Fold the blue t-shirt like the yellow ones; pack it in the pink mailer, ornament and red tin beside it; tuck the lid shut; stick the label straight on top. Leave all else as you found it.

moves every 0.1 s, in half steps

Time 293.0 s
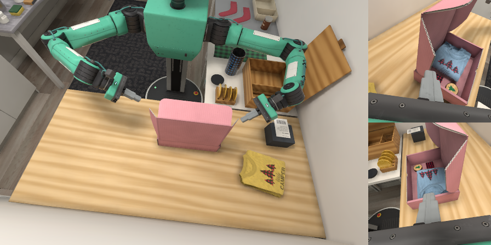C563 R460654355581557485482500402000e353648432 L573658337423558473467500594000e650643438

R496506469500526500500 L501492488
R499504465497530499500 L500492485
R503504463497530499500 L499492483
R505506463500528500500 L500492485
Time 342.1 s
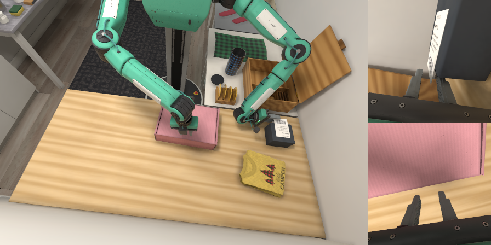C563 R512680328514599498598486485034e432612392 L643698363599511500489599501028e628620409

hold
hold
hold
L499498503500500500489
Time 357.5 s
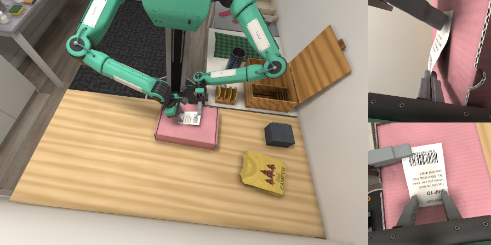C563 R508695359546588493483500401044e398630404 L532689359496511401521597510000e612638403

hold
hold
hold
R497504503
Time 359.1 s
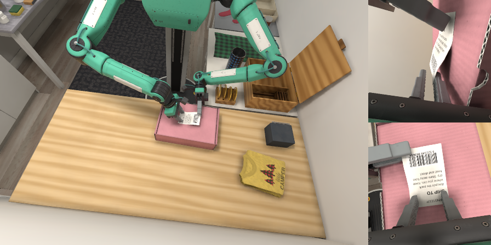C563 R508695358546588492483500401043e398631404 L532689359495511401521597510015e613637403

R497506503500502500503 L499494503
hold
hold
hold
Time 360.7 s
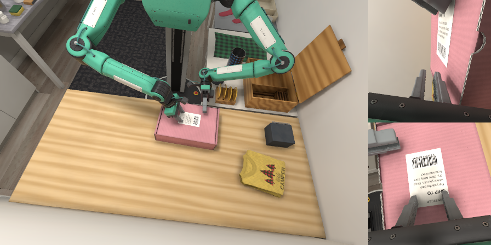C563 R508696359547588492483500402046e397631404 L539688364494517402519597515015e621633408

R496508502 L507500510510502502500
L505500506507502501500
L502500504505502502500
R496506502 Le506486499
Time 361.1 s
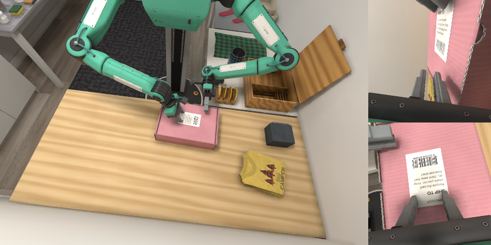C563 R508696359547588491483500402046e397631404 L540688365492522403517596521015e624631410

L499500503
hold
R496508502
hold
R496506502 L502500499503500501500
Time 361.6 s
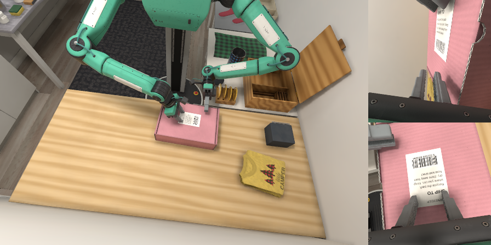C563 R508696359547588491483500402046e397631404 L541688365492523403517596521015e624630409

L509500496506500504500
L517498494511502504500
R496508502 L523496492513502505500
L531498490516502506500
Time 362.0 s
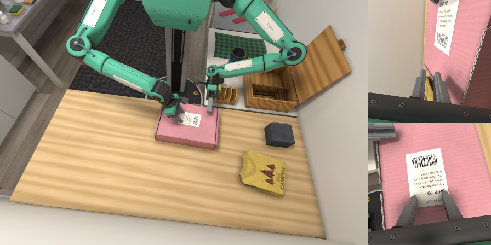C563 R508696359547588491483500402046e397631404 L545687363490531405514595529015e629626412

R496506502 L534502489519502507500
L538502491519502507500
R496508502 L537504494517502508500
L532510498514502507500e529468530
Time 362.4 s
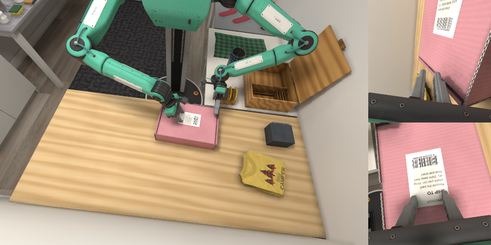C563 R508696359547588491483500402046e397631404 L554688361486542410509591541015e638618420

R496506502 L524516500511502504500
L517516499
L509514500503500501500
R496508502 L503508503503500501500
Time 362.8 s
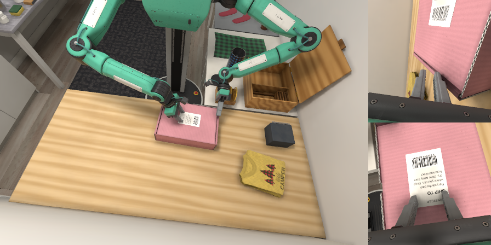C563 R508695359547588492483500402046e397631404 L557691360485546412508589545015e641615423

hold
R496506502
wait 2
R496508502
L498502501
R496506502 L498504501
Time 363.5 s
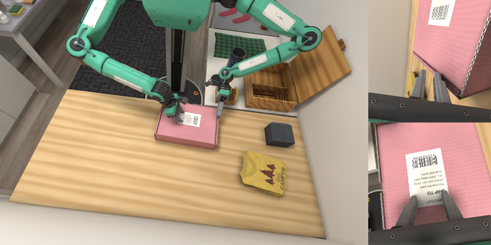C563 R508696359547588491483500402046e397631404 L557691360485546413508589545015e641615424

L496506502
R496508502 L497508503
hold
hold
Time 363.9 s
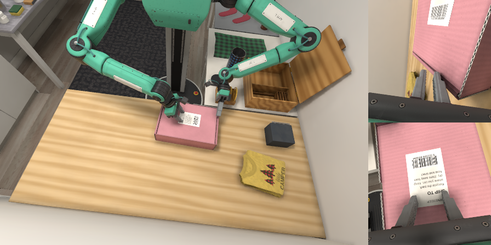C563 R508696359547588491483500402046e397631404 L557692361485545412508589545014e641615424

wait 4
R498506501 L498508501
R500506500
R504506500
R509506500
R513506500
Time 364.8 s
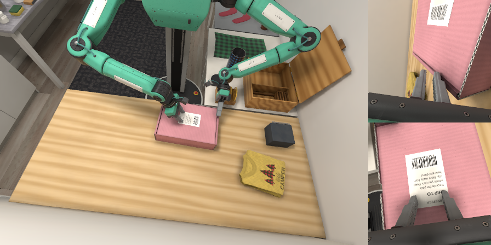C563 R508695358546588491482500402046e398631404 L557692361485545412508589545014e641616424

R518506501
R518506501502498499500
R518506501
R518506501
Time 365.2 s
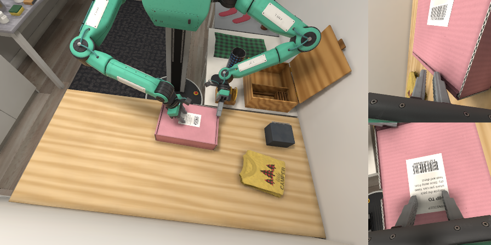C563 R512695358546588492483500402046e402631403 L558692360485545412508589545014e641616424

R515506500
R513504500
R510504502
R507504501
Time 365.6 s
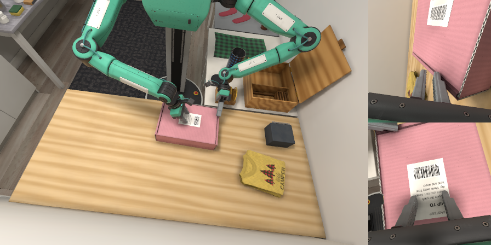C563 R514695357546588492483500402046e404631402 L558692360485545412508589545014e641616424

hold
L496506502
hold
hold
R501506502
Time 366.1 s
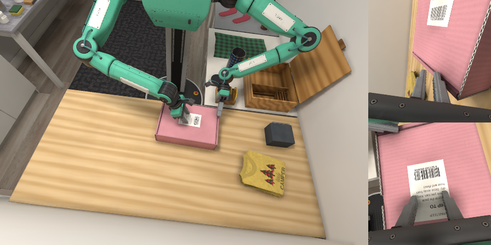C563 R515695357546588492483500401046e404631402 L558692360485546412508589545014e641616424

R505506502
R509504500
R515504500
R520504500
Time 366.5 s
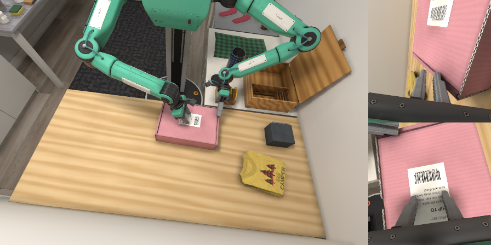C563 R517695357546588492483500402046e406631401 L558692360486545412508589545014e641615424

R525506497
R528506498
R526506499
R528506498
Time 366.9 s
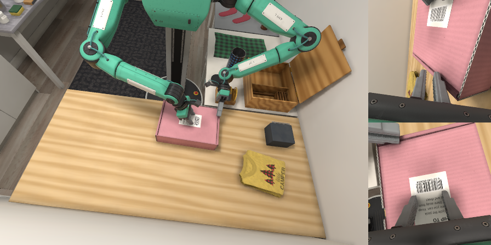C563 R523695356546588492483500402046e411632400 L558692360486545412508589545014e641615424

R527506496
R528504498
R529504500
R525504497
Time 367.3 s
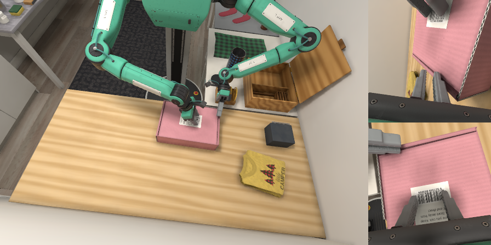C563 R528695355546589492483500402046e417632399 L558692360486545412508589545014e641616424

R522502499
R517502499
R513502500
R507502501
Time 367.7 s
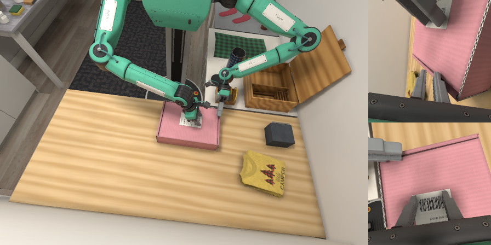C563 R532695354546588492483500401046e420632398 L558692360486545412508589545014e641616424

hold
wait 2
R496502502500500500483
R493502503
R486502504500500500467
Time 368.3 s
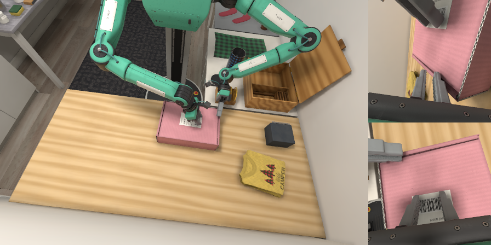C563 R532695354546588492483500401030e421632398 L558692360486545412508589545014e641616424

R483502506
R478502506
R474502505
R469504505 L497506503
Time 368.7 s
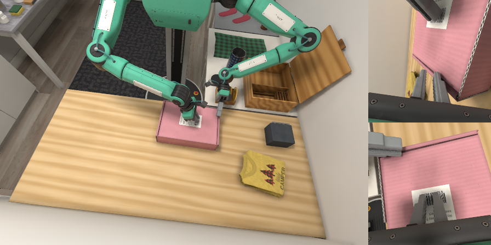C563 R528696355547588492483500401013e417632399 L557692360485545412508589545014e641616423

R469504505
R470506507
R470506507
R470506507 L499508503
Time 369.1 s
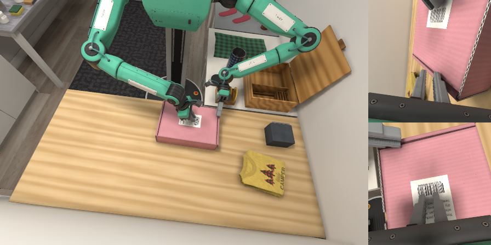C563 R523696356547588492483500401013e411632400 L557692360485545412508589545014e641616424

R469506505
R469506505
R470506507
R470506507
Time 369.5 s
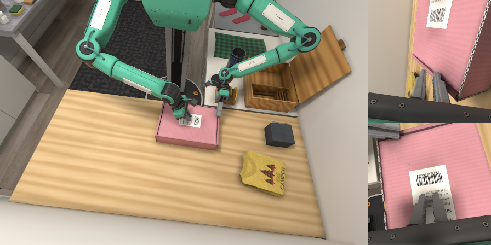C563 R518696357547588492483500401013e406632401 L557692360485545412508589545014e641616423

R470506507
R469506505501500502503
R469506505
R469506505501502502495
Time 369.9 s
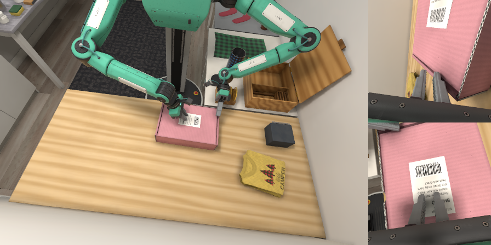C563 R513696358547588492484500401016e402632403 L557692360484545412508589545014e640616423

R471506504
R478506506
R485506505
R488506503
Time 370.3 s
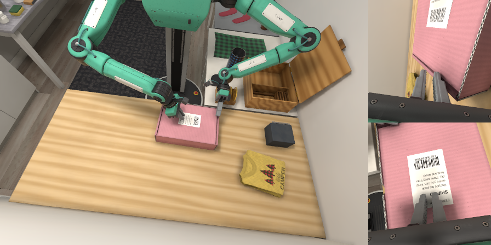C563 R509696358547588492483500401010e398632404 L557692360484545412508589545014e641616423

hold
hold
R495506503
hold
R495502503501500502503 L503504503502498499503
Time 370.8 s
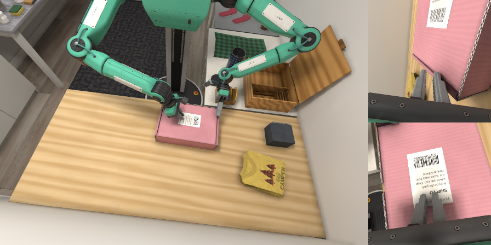C563 R508696359547588492483500402010e398632404 L557692360484545412508589545014e641616423

R495494503 L503494503
R495482503501500502508 L504482505502498499506
R497466503 L503466505
R489456505499500498517 L502456510502502499514
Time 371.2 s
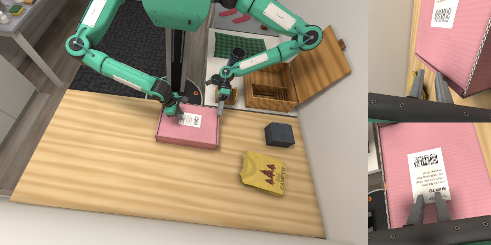C563 R508692358546588493483501401021e397630404 L558688361485546413507589545021e642614425

R479450507497500495500 L508452512
R467450509498500492516 L510454511504504498517
R459456512499500487500 L512462512505506497500
R456462514497500484515 L515470513507508497516
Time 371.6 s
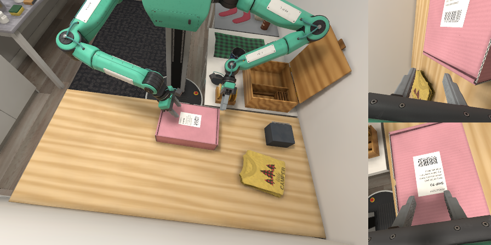C563 R501681360551585491483500402054e388626407 L560678363483549415510587548052e647608433

R454466515497500484500 L517474512508508498500
R452466516497500484513 L517474512508508498514
R451470518499500483500 L519476513509510496500
R448470517499500483510 L519476513509508496510
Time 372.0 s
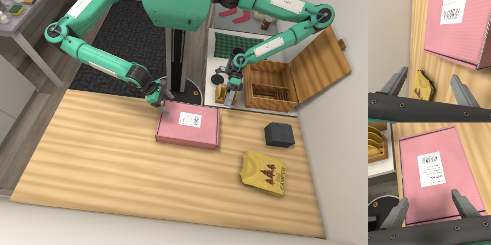C563 R491674363561578489483500402082e374627416 L565673365479555419515583553082e652602444

R448470517497500484500 L517472514508508498500
R448470517498500486508 L518472516506508499508
R448472517498500486500 L522472514505506497500
R448472517498498486506 L522472514505506497506
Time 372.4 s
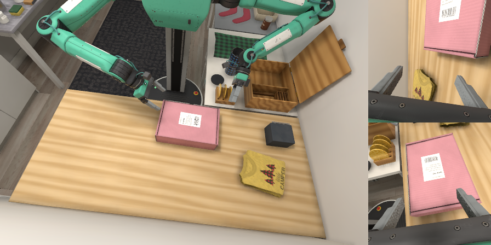C563 R481667366570571488482500402100e363627427 L570667368475560424520580557100e656600456

R447474518499498487500e469496534 L523474516508506498500
R450478516497500488503e474494530 L520476515506506499503
R457482516498500490500 L518478511504506498500
R465488514498500492500 L516486510504504498500
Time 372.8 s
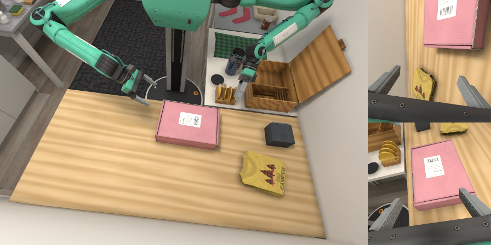C563 R470662370576564487483500401109e354625437 L574661371472564428523577559109e658599468

R474490510499500494500 L510490508
R483494506 L505494506502502499500
hold
hold
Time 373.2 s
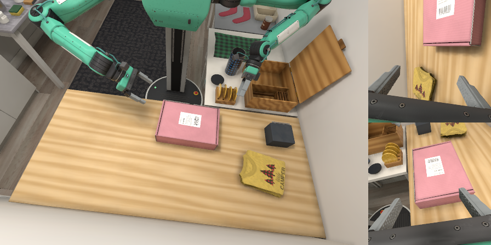C563 R466660371577562487483500401109e352625441 L576659371472565429524576560109e658599471

hold
hold
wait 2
L497502503
hold
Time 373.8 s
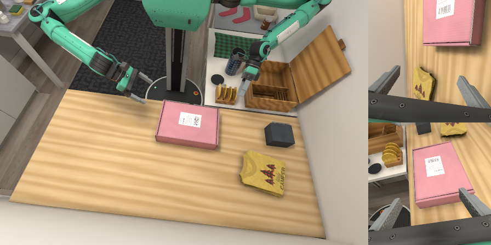C563 R467661371577562487483500401109e352625441 L576660371472565429524576560109e658599471

hold
L497500503
hold
hold
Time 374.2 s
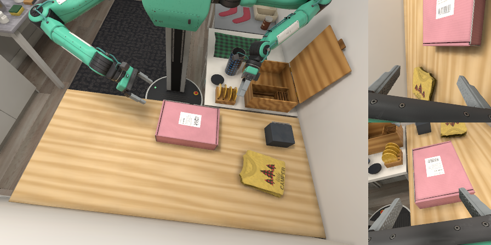C563 R467661371577562487483500401109e352625441 L576660372472565429524576560109e658599471

hold
hold
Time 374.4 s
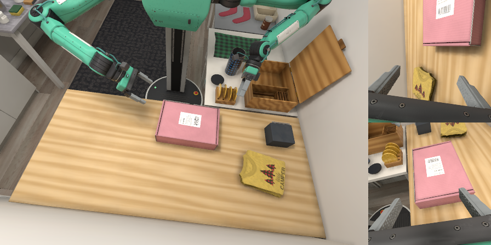C563 R467661371577562487483500401109e352625441 L576660372472565429524576560109e658599471

hold
hold
hold
hold
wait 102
done
